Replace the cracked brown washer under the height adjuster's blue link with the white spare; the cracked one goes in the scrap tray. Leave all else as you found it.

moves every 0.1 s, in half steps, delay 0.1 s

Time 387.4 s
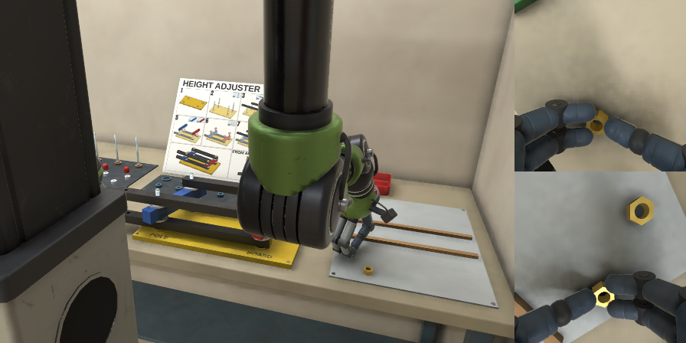C523 R553624443495600495428493431008t500488628i512513630m488512630e511551354 L401625475495600495572507569007t500512629i512488631m488487631e403551381

R498434498e500446500 L500434498e500446500
R498434498e500444500 L498432498e500444500
R498440498e500444502 L498438498e500444502
R500444498e502444502 L498444498e500444502
R500444498e502444502 L500444500e500444502
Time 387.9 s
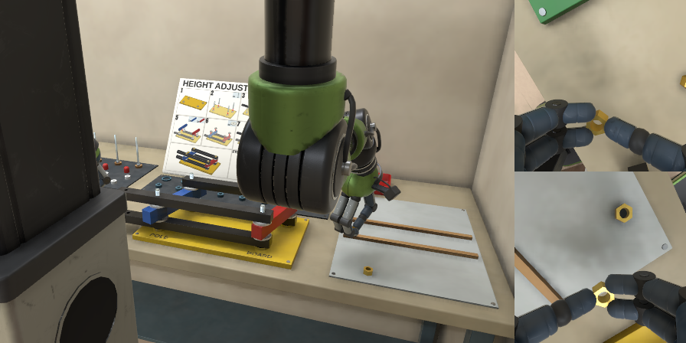C523 R552612443495600495428493431008t500488628i512513630m488512630e511541354 L401613474495600495572507569007t500512629i512488631m488487631e403541381

R500442500e502444502 L500442500e500444502
R500446498e502444502 L500446498e500444502
R500456498e502444504 L500456498e500444504
R500472498e502460504 Le500460504
L500486498
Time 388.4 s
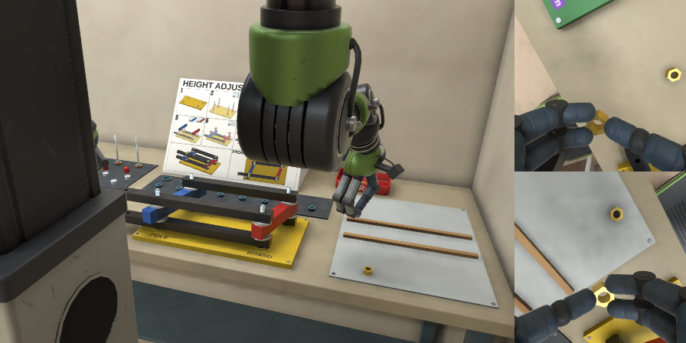C523 R553601443495600495428493431008t500488628i512513630m488512630e511529354 L401602475495600495572507569007t500512629i512488631m488487631e403529381

hold
hold
hold
hold
R490490505500498500500 L520488501500498500500
R479480515500496500500 L544476505
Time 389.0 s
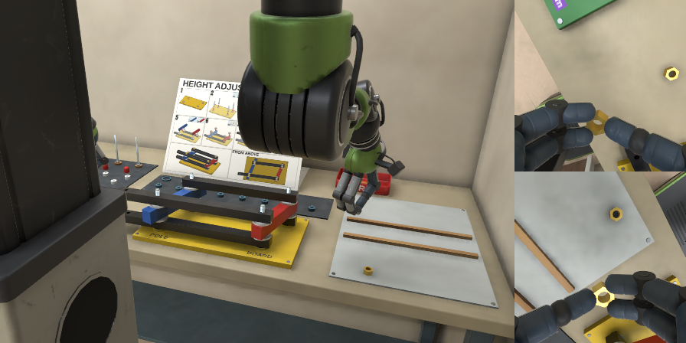C523 R553600443495600495428493431008t500488628i512513630m488512630e511527354 L401601475495600495572507569007t500512629i512488631m488487631e403527381

R464470526500492500500 L575462511500496500500
R453464535500490500500 L599454517500494500500
R441464546500486500500 L617454520500492500500
R432466553500486500500 L627462521500492500500
R426474557500484500500 L633474521500492498500
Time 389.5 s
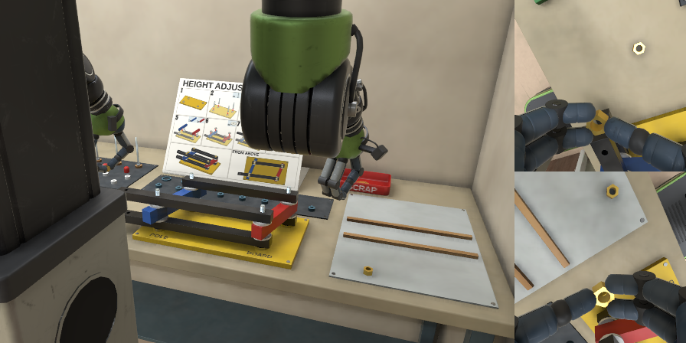C523 R544594449496600495433493426008t500488628i512513630m488512630e511526356 L418594478494600495570508571007t500512629i512488631m488487631e404527382

R424480559500482500500 L637484522500492498500
R422488559500482502500 L639490522500492498500
R424494557500484502500 L637494522500492498500
R430496551500486502500 L631496519502494498500
R441498544500488502500t500503499i500495498m500495498 L619498518502494498500
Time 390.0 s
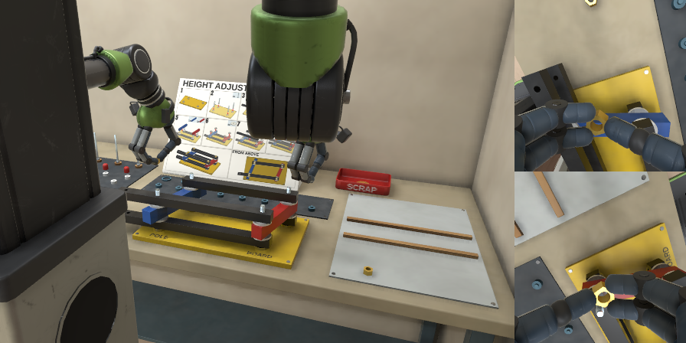C523 R529592462496600494442493419008t500488628i512513630m488512630e511526364 L446591483495600494565508575007t500512629i512488631m488487631e407526391

R454498533502490500500 L597498515
R466498524502492500500 L572498509500496498500
R481498513 L542496505
Lt500497499i500505497m500505497
hold
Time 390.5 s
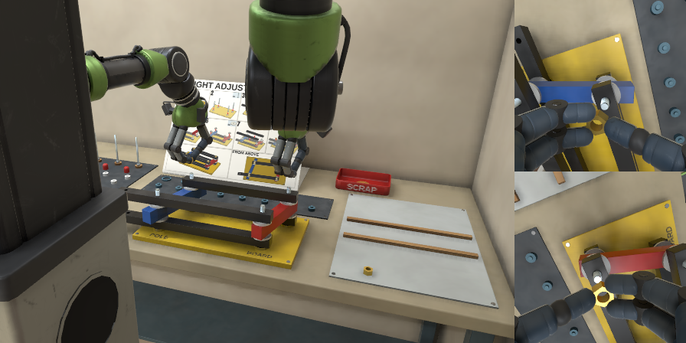C523 R521592468497600494447493416008t500488629i512512631m488512631e510524370 L463591486495600494563507577007t500512629i512488631m488487631e413524399

hold
R498498498
L500500498
R500502500498500502500 L500504498500500502500
R500510500496500504500 L500512500498500504500
R500518502494500504500 L500518500496500504500
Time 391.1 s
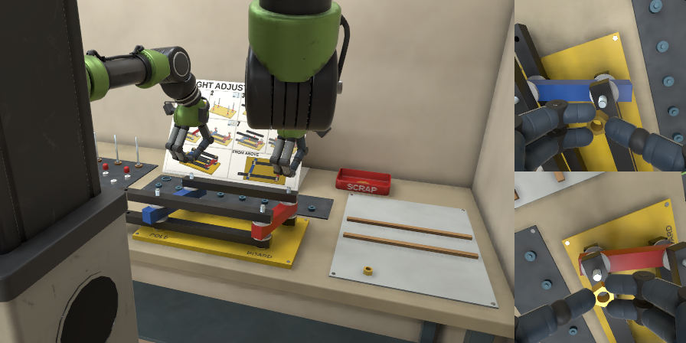C523 R521592468496600493447492416008t500488629i512512631m488512631e510524371 L463592486495600494563508577007t500512629i512488630m488487631e413524400

R500522502492500503500 L502524500494500504500
R500524502494500504500 L502526500494500504500
R500524502 L500524500
R500524498498500502500 L500522498
R500518498 L498518498
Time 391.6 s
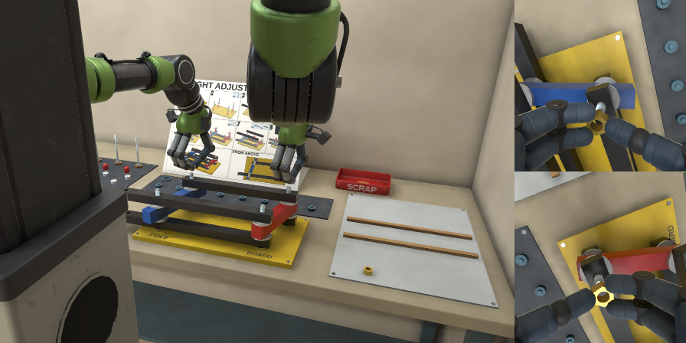C523 R521597469494599489447487416008t500488629i512512631m488512631e511523375 L463597486493599490563512577007t500512629i512488630m488487631e415523403

R498514498 L500514498
R498512498 L500512498
R498512498 L500512498
R500512500 L500510498
L498510498
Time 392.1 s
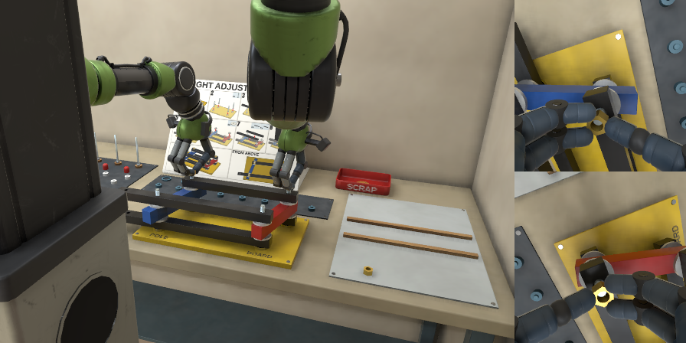C523 R520600469493599489447487416008t500488629i512512631m488512631e511523376 L463600486493599490563512577007t500512629i512488630m488487631e416523404

R500504498
hold
hold
hold
R500500500500512500500 L500500498500512500500
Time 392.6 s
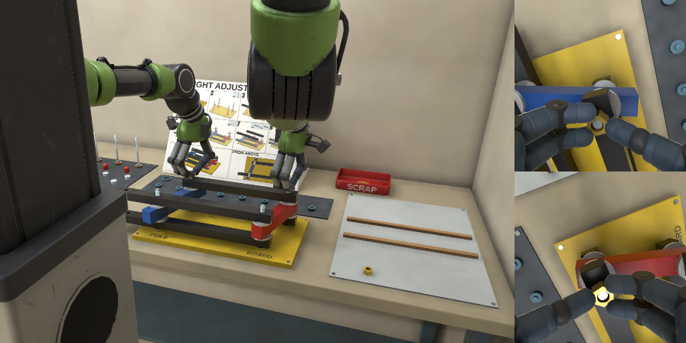C523 R520601469493599489447487416008t500487629i512512631m488512631e511523376 L463601486493599490563512577008t500513629i512488630m488488630e416523404

R500500498500526500500 L500500498500526500500
R500500498500554500500 L500502498500554500500
R500500498500580500500 L500502498500578500500
R502500498500600500500 L500502496500596500500
R502500498500608498500 L500502496500606500500
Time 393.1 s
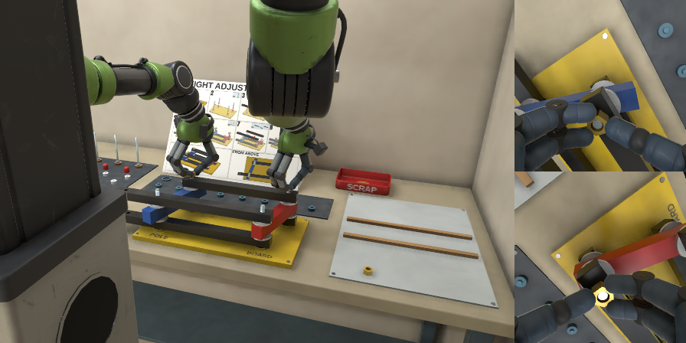C523 R521601469490599491424486437008t500487629i512512631m488512631e510522378 L463601486489599493584513554007t500513629i512488630m488488630e416523405

R502500496500610498500 L500500496500608500500
R500500496498610498500 L500500496498610500500t500496498i500504499
R500500496498610500500 L500500496498610500500
R500500496498610500500 L500500496498610498500
R500500496500610500500 L500500496498608498500
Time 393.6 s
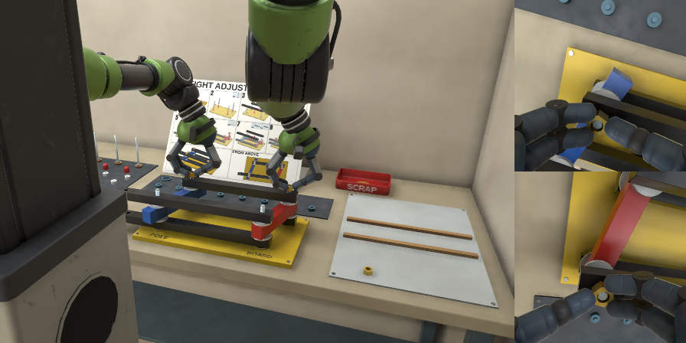C523 R521601468486599501401486509008t500487629i512512631m488512631e510520385 L463601486486599502597514481007t500512629i512488630m488488630e418520412

R500500496498610498500 L498500494498608498500
R498500496498610500500 L498500494498608500500
R498500496498610500500 L498500496498608500500
R498500496498610500500 L498500496498608502500
R498500496498610500500 L498500496498608502500
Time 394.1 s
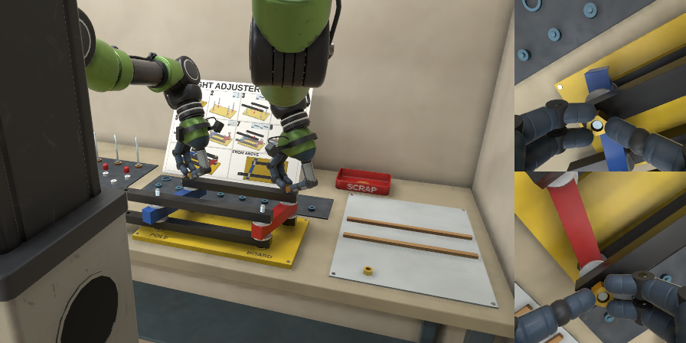C523 R521601468491599510437487576008t500487629i512512630m488512631e511516393 L463601486492599511557513419007t500512629i512488631m488488630e421517419

R498500496500610500500 L496500496498608502500
R498500496500612502500 L496500498498608500500
R498500496500612502500 L496500498498608502500
R496500498500610502500 L496500498500608502500
R496500498498610502500 L496500498500608502500
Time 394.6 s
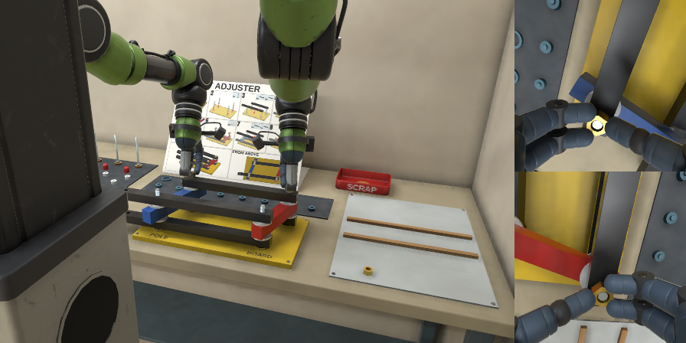C523 R520601468501599514509486599008t500487629i512512631m488512631e513514397 L463601486502599513484513402007t500512629i512488631m488488630e426513424

R496500498500610502500 L496500498500608502500
R496500500500610502500 L498500498500606502500
R498500498500610500500 L498500500500606502500
R498500500500610500500 L498500500500608502500
R498500500500612500500 L496500500500608502500
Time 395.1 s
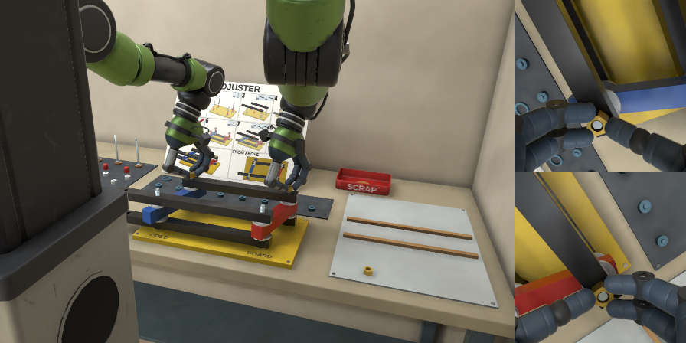C523 R520601468510599509576487564008t500487629i512512631m488512631e516516394 L463601486510599508421513440007t500512629i512488631m488488630e429513423

R498500500500612502500 L498500500500608500500
R498500500502612502500 L498500500500608500500
R498500500502610500500 L498502500502608500500
R498500500502610500500 L500502502502608500500
R498500500502610500500 L500500500502608502500
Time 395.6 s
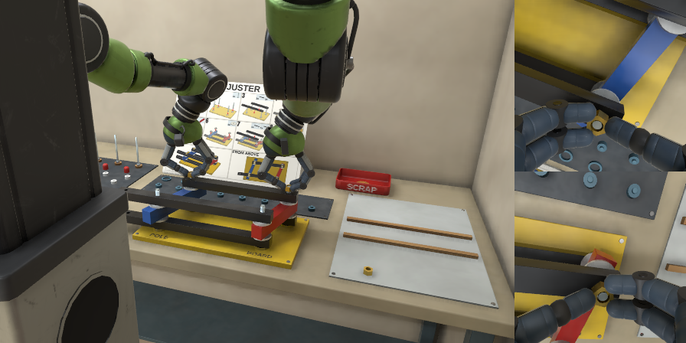C523 R520601468513599499599487491008t500487629i512512631m488512631e516519386 L463601486513599499402513512007t500512629i512488631m488488630e427516417

R500500502502610500500 L500500502502608502500
R500500502502610500500 L500500502502608500500
R500500502502610500500 L500500500502608500500
R500500500502610500500 L500500500502608498500i500504497m500504498
R500500500502606500500 L502500500502604498500
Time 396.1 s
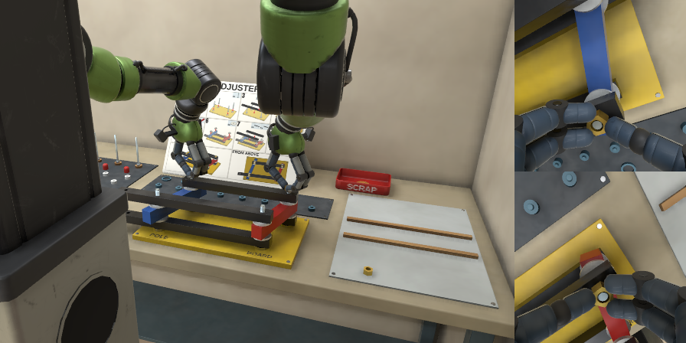C523 R520601469509599490569487429008t500487629i512512631m488512631e514522378 L463601486509599491432513572007t500512629i512488631m488488630e423520410

R500500500502588498500 L502500500502586498500
R500500500502562498500i500497498m500497498 L500500500502562500500t500497499i500503498m500503499
R500498500t500501499i500499499m500499499 L500500498502532500500t500499500i500501500m500501500
R500498500500510500500t500499500i500501500m500501500 L500498498502510500500t500501500i500499500m500499500
Rt500498500i500502500m500502500 L500498498500498498500t500502500i500498500m500498500
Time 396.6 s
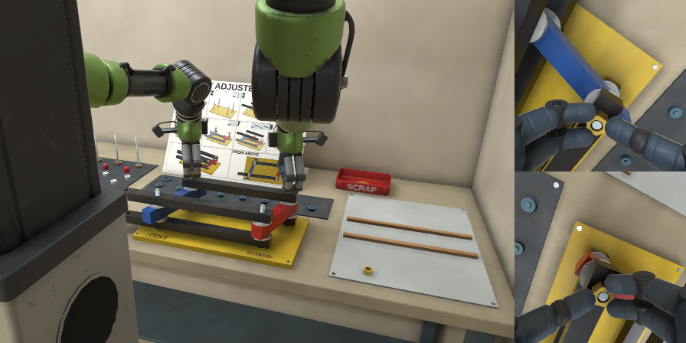C523 R520601469503599487520487403009t500487629i512513631m488512631e512523375 L463601486502599488480512597008t500513629i512487631m488487631e419522405

Rt500496500i500503500m500503500 Lt500504500i500497500m500496500
Rt500495500i500504500m500504500 Lt500504500i500495500m500495500
Rt500492500i500509500m500509500 Lt500508500i500491500m500491500
Ri500509500 Lm500494500
Ri500505500m500505500 Li500496500
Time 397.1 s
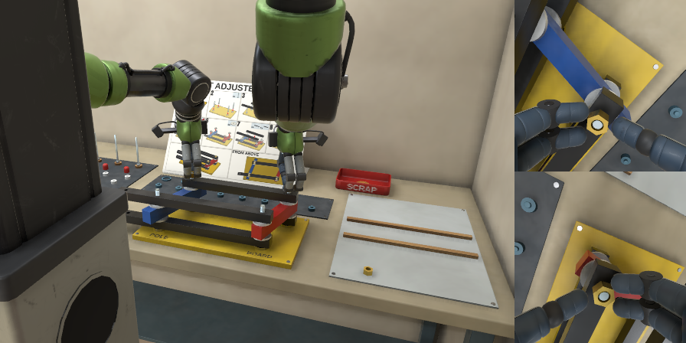C523 R520601469503599487520487403023t500480629i512519631m488519631e512523375 L463601486503599488479513597022t500520629i512480631m488480631e419522405

Ri500501500
R498498498502492500500 L498498500500494500500
R498496498502480500500 L498498500502480500500
R498496498502454500500 L498498500502454502500
R500498498500422500500 L500498498502422502500
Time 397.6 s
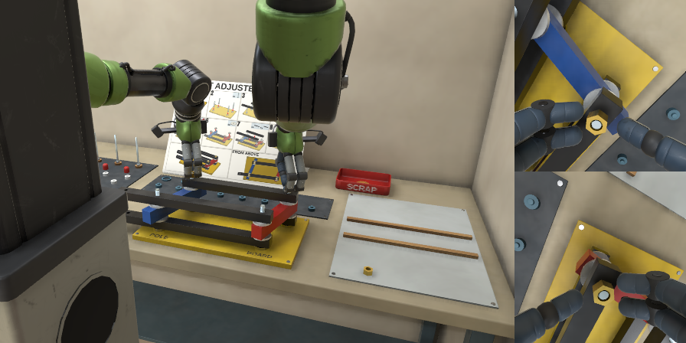C523 R520601469503599488524487404028t500477629i512522631m488522631e512523375 L463601486504599488476512596027t500523629i512478631m488478631e419522405

R500498498502396500500 L498496498502398502500
R498498500502382502500 L498498498502382502500
R498498500502376504500 L498498498502378502500
R498498500502374504500 L498498498502376502500
R498498500502374504500 L498498498500374502500
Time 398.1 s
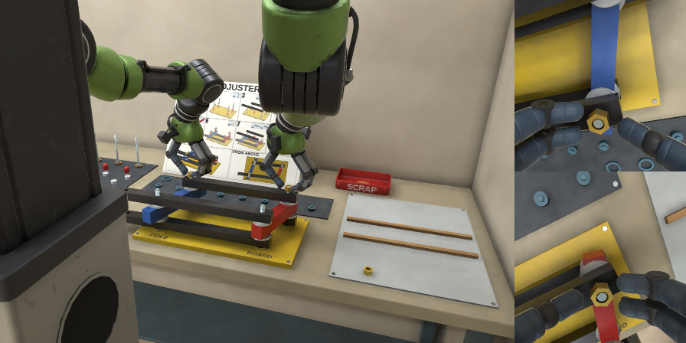C523 R520601469510599493579487441028t500477629i512522631m488522631e514522379 L463601486510599494420511559027t500523629i512478631m488478631e424519411

R498496498502374504500 L498496498500374502500
R498496498500374504500 L498498498500374504500
R498498496498374504500 L498498498498376504500
R498498498498374504500 L498498496498376504500
R498498496498374502500 L498498496498376502500
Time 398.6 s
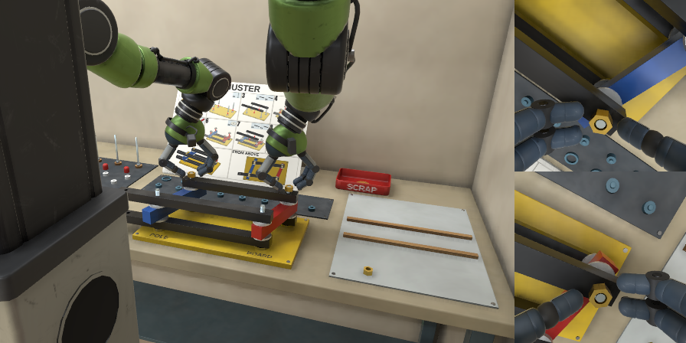C523 R520601469510599504594489534028t500477629i512522631m488522631e517517390 L463601486509599504406510467027t500523629i512478631m488478631e430514421

R498496496498376502500 L496498496498374502500
R498496496498376502500 L498496496498374502500
R498498496496376502500 L496496496496374500500
R498498496496374500500 L498496496498376500500
R498498496496374500500 L498498498498376500500
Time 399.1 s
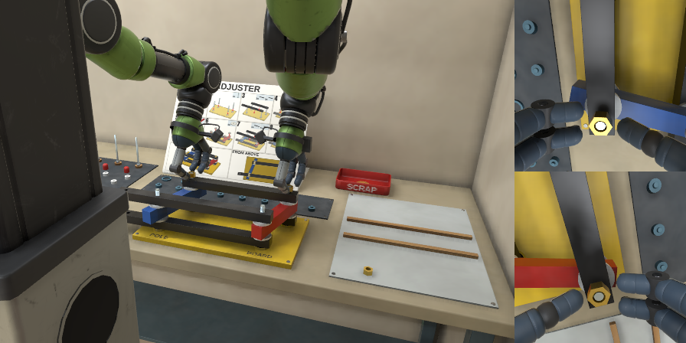C523 R521601469502600509533491594028t500477629i512522631m488522631e516512399 L463601486502600509467509406027t500523629i512478631m488478631e429510427

R500498496496374500500 L500498496498376500500
R500498496498374498500 L500498496498374498500
R500498496498374498500 L500498496498374498500
R500498496498374498500 L500498496498374496500
R500496498500374498500 L498498496500374498500
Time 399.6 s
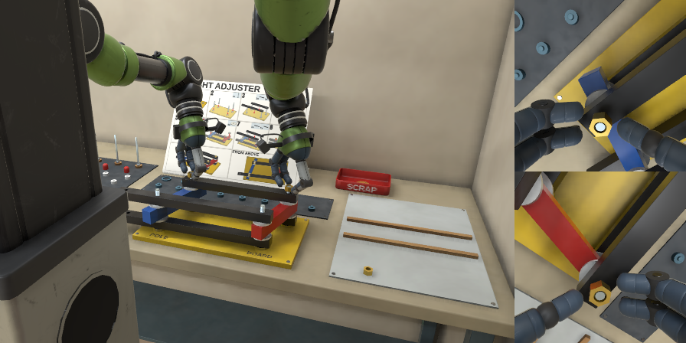C523 R521601469495600507447492584028t500477629i512522631m488522631e511513399 L463601486495600507552508415027t500523629i512478631m488478631e423514424

R500498496500374498500 L498500496500376498500
R500498496500374498500 L500498498500376498500
R500498496500374498500 L500498498500376498500
R500498498500376498500 L500498498502374498500
R498500498502376498500 L500500496502374498500
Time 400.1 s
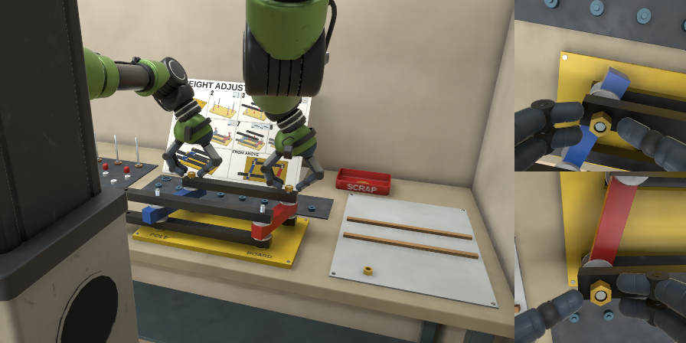C523 R520601469492600500401492511028t500477629i512522631m488522631e509518389 L463601486492600500599508487027t500523629i512478631m488478631e417520413

R498500498502374500500 L498500496502374498500
R500500496502388500500 L500500498502390498500
R500500498502414498500 L502500498502416498500
R502500498502446498500t500504501i500495500m500495500 L502498498502446498500t500495500i500505500m500505500
R500500498502472500500 L500500498502472500500
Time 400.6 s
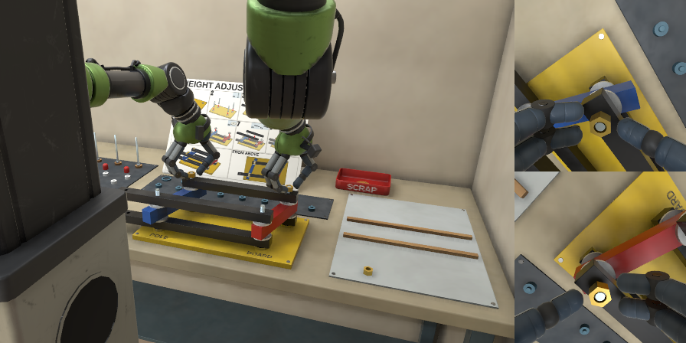C523 R520601468494600495421493439028t500477629i512522631m488522631e509523377 L463601486494600495580507560027t500523629i512478631m488478631e414523403

Rt500505500i500495500m500495500 Lt500495500i500505500m500505500
Rt500505500i500495500m500495500 Lt500495500i500505500m500505500
Rt500505500i500495500m500495500 Lt500495500i500505500m500505500
Rt500505500i500495500m500495500 Lt500495500i500505500m500505500
R500498498t500500499i500495500m500495500 Lt500501500i500505500m500505500
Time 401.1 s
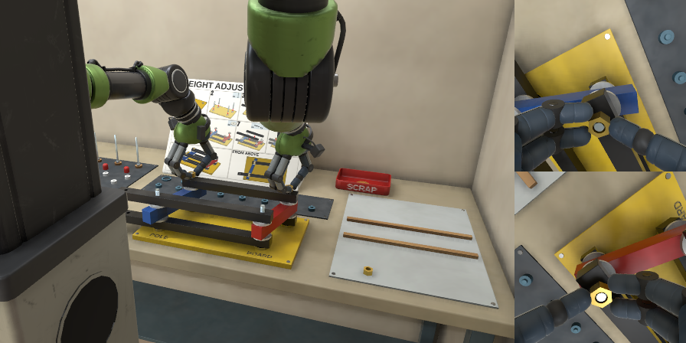C523 R520601468495600495427493432013t500485630i512514631m488514631e510523375 L463602486495600496575507566012t500515630i512486631m488486631e414524402

Rt500499500i500495500m500495500 Li500505500m500501500
Rt500503499i500499499m500499499 Lt500499500i500500499
Rt500508496i500497497m500497497 Lt500494497i500501498m500502498
Rt500512494i500495496m500495496 L500498498t500490495i500503498m500505497
Rt500511493i500493496m500493496 Li500504498
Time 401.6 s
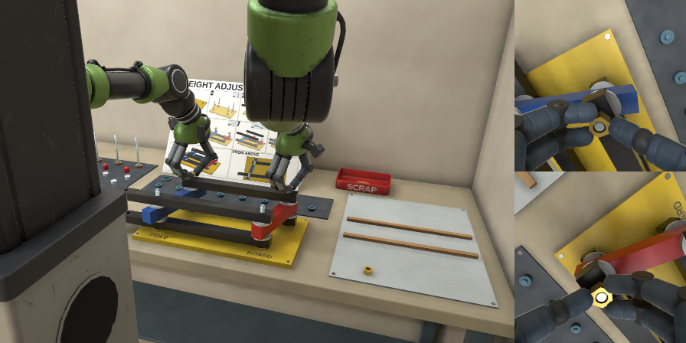C523 R520601468494600495427493432009t500486629i512512630m488511630e510523375 L463602486494600496575507566009t500515629i512489630m488488631e414524402

R498496498500506500500 L500498498500506500500m500505497
R498496498500518500500 L498498496500516500500m500506497
R498498498500540500500 L498498498500540500500
R500498498500568498500 L498498498500568500500
R500498498500592498500 L500498498500592500500
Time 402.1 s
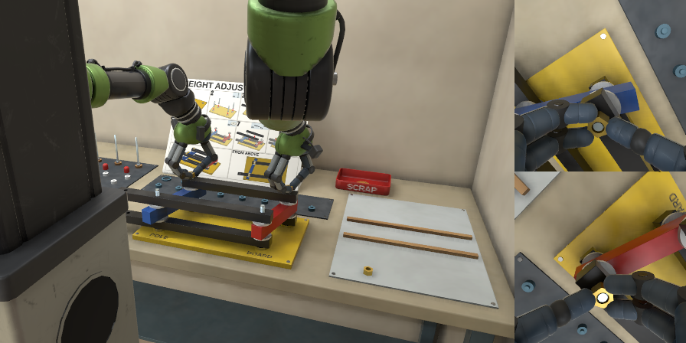C523 R520601468493600496418492443008t500487629i512512630m488512630e509523376 L463602486493600496583508556008t500513629i512489630m488488630e414524402

R500498498500606498500 L500498498500606498500i500505498
R500498500500610498500 L500498498500610498500t500492496m500507497
R500498500500612498500 L500498498498612498500t500491495i500506497m500507496
R500498498498612498500 L500498498498612498500i500507497m500508496
R500498498498612500500 L500498500498612498500
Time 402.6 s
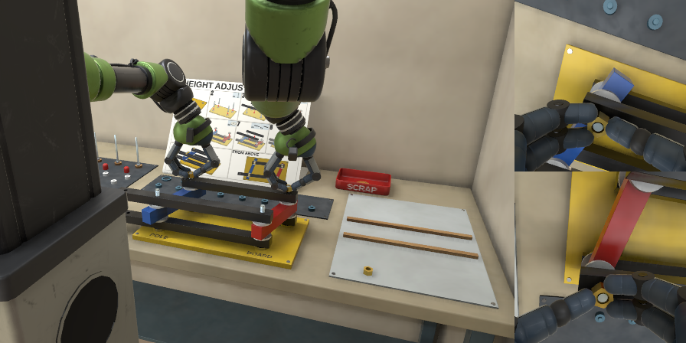C523 R520602468492600501400492506008t500487628i512512630m488512630e509520386 L463602486492600501599508493007t500513629i512489630m488488630e416521410

R500498498498612500500 L500498498498612498500
R500498498498612500500 L500498498498612500500
R500496498498612500500 L500498498498612500500
R500496496498612500500 L500498498498612500500
R500496496498612500500 L500498498498612500500
